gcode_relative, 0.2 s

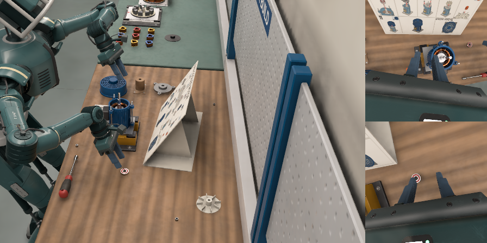R 432 -269 96, 43 -4 -90, -9 -100 0, 45. L 405 72 255, 48 -17 -86, -34 -94 0, 26. Base. Camera 616 -1591 1211, 2 82 -57, 100 1 6

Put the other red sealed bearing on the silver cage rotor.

T1 G91 G1 X0.9 Y25.1 Z-25.5 A0.1 B0.9 C2.9 S44.6
T2 G91 G1 X3.6 Y45.5 Z-6.0 A-0.2 B0.4 C4.7 S26.4
